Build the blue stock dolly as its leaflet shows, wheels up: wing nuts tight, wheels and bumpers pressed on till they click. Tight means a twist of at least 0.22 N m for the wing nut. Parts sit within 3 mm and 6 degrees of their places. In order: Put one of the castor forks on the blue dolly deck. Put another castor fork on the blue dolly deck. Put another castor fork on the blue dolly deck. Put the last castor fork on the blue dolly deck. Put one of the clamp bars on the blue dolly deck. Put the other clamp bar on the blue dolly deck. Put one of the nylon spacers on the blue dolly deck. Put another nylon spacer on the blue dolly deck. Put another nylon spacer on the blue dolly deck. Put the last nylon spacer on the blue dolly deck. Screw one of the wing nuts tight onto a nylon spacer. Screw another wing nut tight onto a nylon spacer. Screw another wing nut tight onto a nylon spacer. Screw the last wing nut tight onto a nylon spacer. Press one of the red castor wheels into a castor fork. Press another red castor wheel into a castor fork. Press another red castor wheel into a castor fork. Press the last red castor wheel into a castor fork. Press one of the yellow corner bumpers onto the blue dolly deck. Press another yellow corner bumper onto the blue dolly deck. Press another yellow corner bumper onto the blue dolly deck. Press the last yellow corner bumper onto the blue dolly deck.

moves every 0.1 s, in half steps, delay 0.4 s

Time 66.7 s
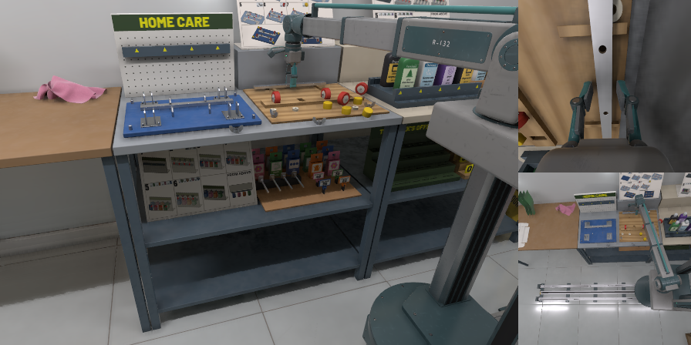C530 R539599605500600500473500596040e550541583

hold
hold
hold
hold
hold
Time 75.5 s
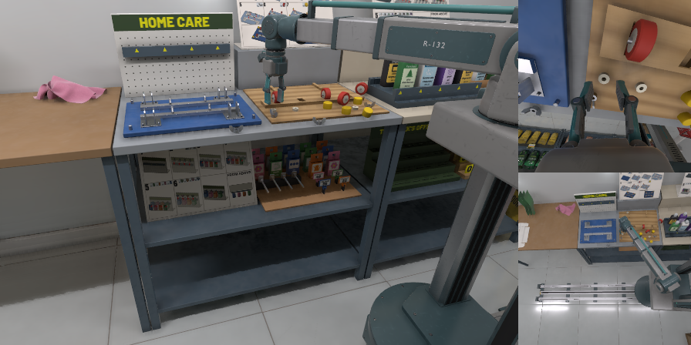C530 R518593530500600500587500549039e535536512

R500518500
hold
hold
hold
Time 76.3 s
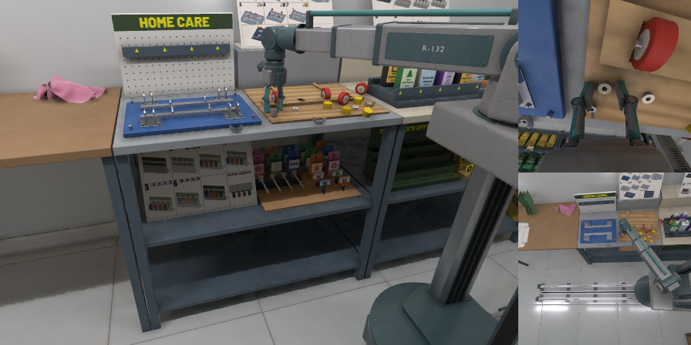C530 R517601530500600500587500549039e535543512

hold
hold
hold
hold
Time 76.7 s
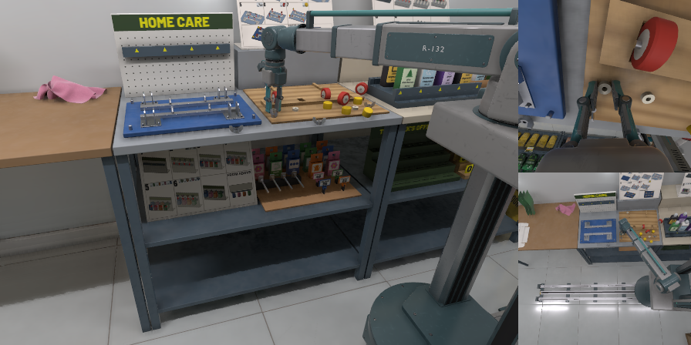C530 R517601530500600500587500549021e535543512

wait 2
R500480500
R496456499
R478420496500494500500
R453400489500488500500
R415408479498484499500
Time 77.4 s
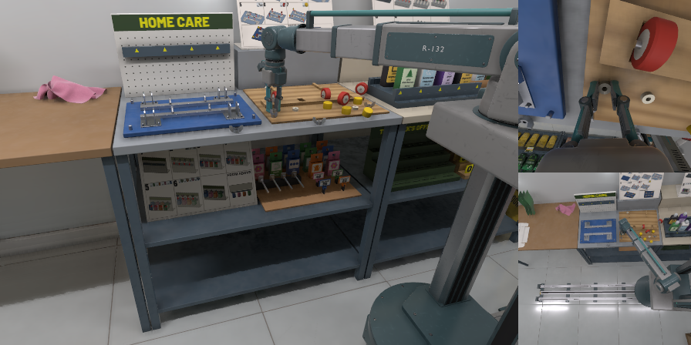C530 R517601530500600500587500549019e535543512

R384432470498480499500
R360460464500480500500
R350482461500478500500
R348494460499478502500
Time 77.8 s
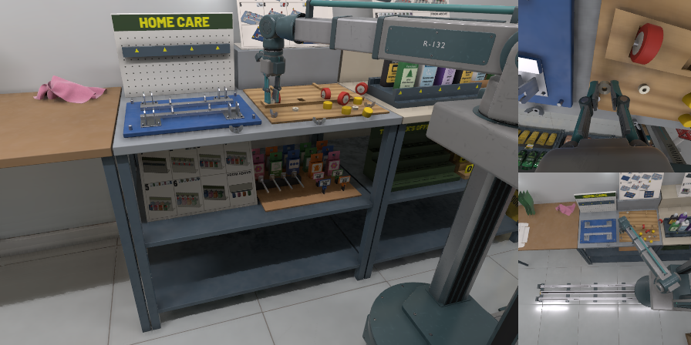C530 R514591529500600501586500552019e533534512

R350502461499480502500
R362510465499482502500
R379518469500484500500
R416526477500488500500
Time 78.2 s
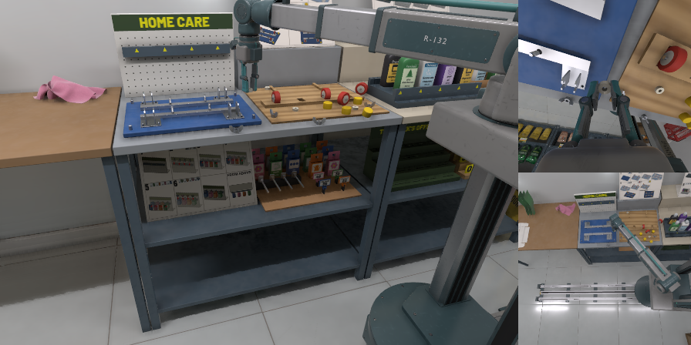C530 R493582524501600500579499561019e513526508

R450530486
R479526494
R492518497
hold
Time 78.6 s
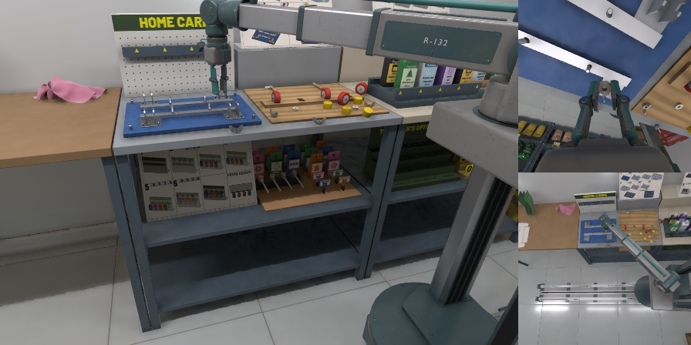C530 R470583518501600500572500569019e491527504

R500504500
hold
hold
hold
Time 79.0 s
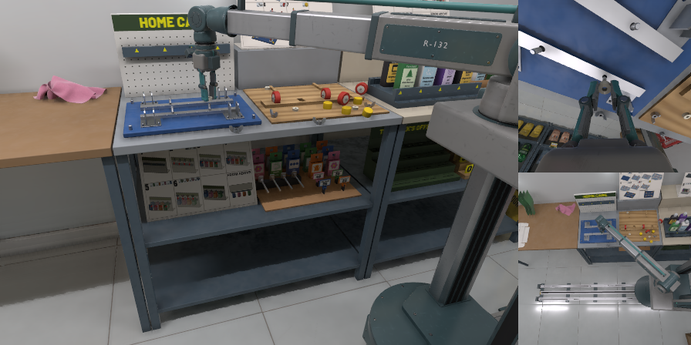C530 R464587516501600500570500571019e485531503

hold
R503502500
R503504500
R503508500
R502510501
R500512500
R500514500
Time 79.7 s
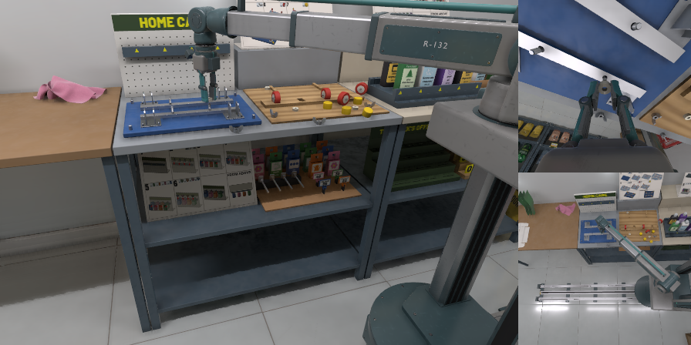C530 R464588516500600500570500571019e485531503

R500514500
R500514500
R500516500
R500514500
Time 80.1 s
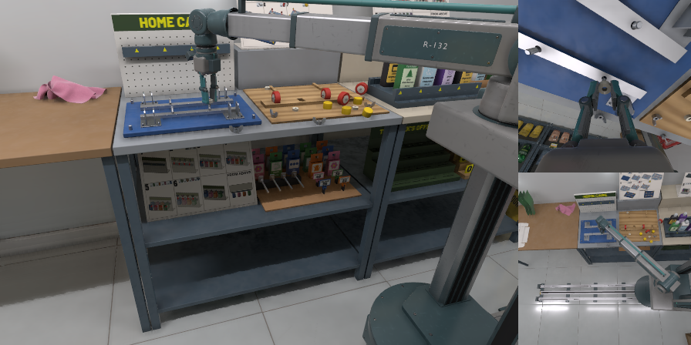C530 R464589516500600500570500571019e485533503

R500514500
R500514500
R500514500
R500514500
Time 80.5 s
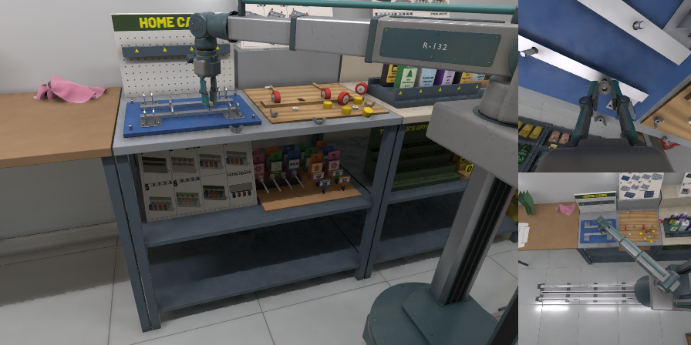C530 R464592516500600500570500571019e485535503

R500514500
R500510500
R500506500
hold
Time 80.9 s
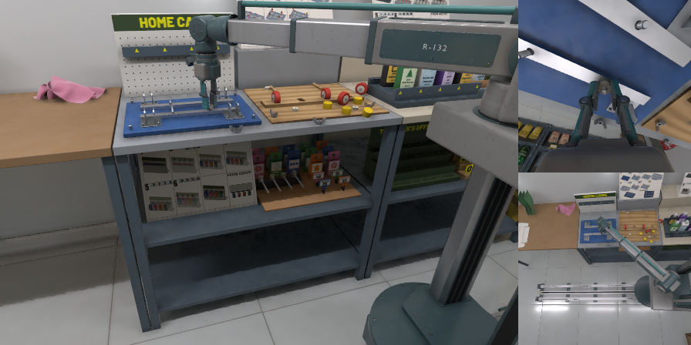C530 R464594516500600500570500571019e485537503

hold
R500504500500500500516
hold
hold
R500502500
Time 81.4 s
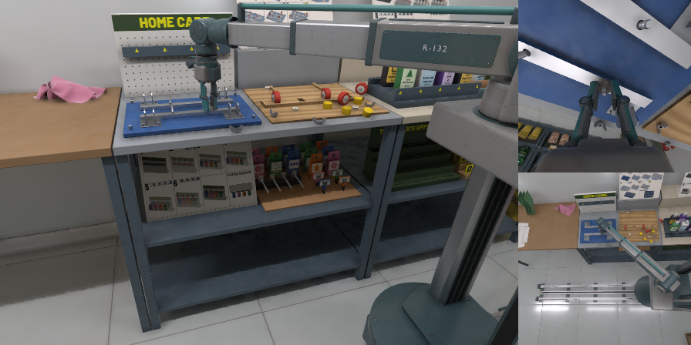C530 R464596516500600500570500571019e485538503

hold
hold
hold
hold
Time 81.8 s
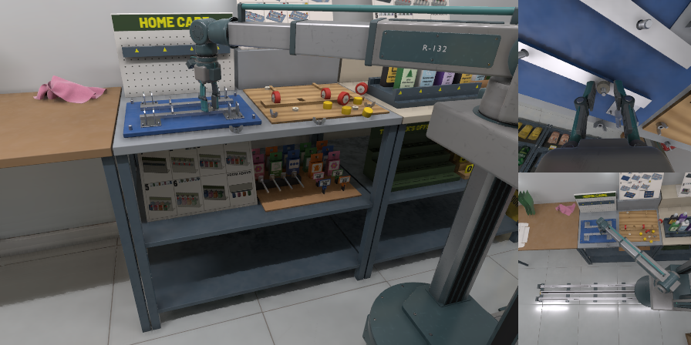C530 R464596516500600500570500571035e485538503

R502478501
R510454503500500500505
R545434510500504500500
R588430521500510500500
R626450530500514500500
R648470535500516500497
R657490537500516500500
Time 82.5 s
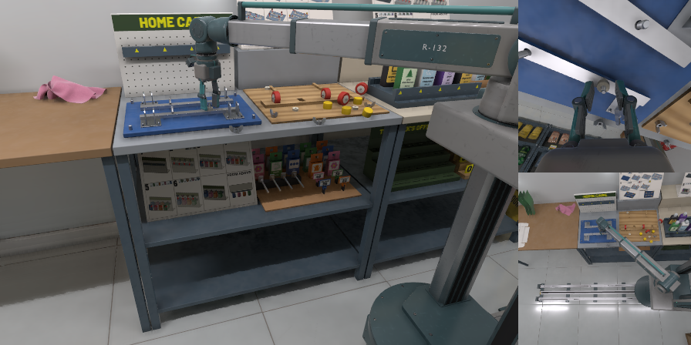C530 R464593516500600500570500571036e486536503

R661500538500518500500
R660504539500518500500
R660506539500518500500
R660510539501516498500
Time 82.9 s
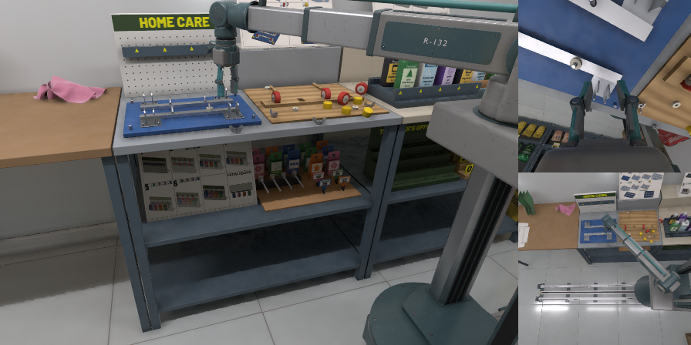C530 R482584520500600500575500567040e503528506

R657518537501516498500
R639534533501516498500
R614552526500514500500
R572558516498510499500
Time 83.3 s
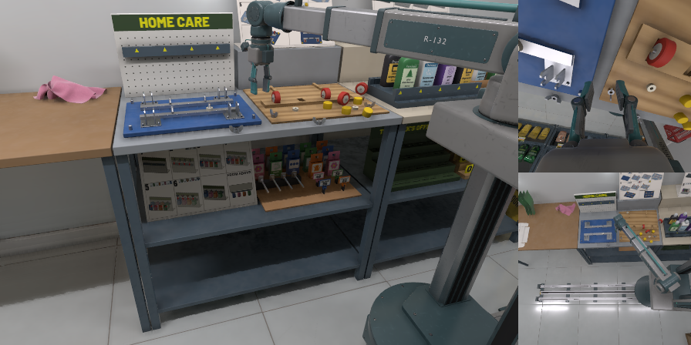C530 R509584527499600500581501559038e528528510

R537552508
R513536503
R502522501
hold
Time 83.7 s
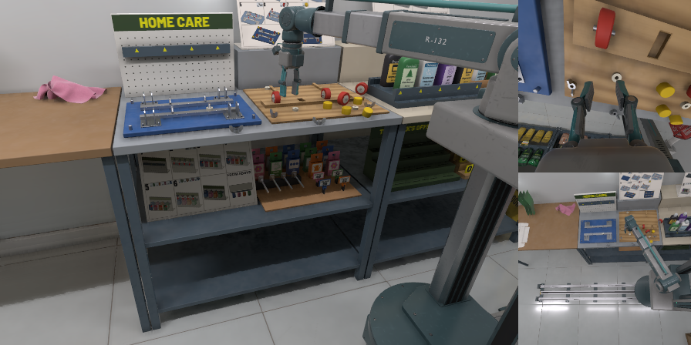C530 R533589533499600500586501551038e549532514

hold
hold
hold
R500510500
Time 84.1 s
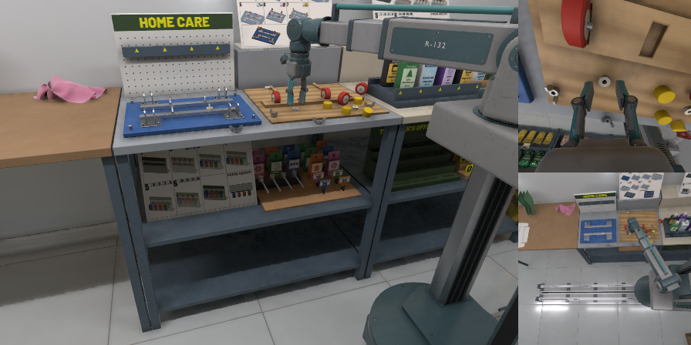C530 R537596534500600499587501549038e553538515

R501520498
R501524498
R500522500
R500516500
R500512500
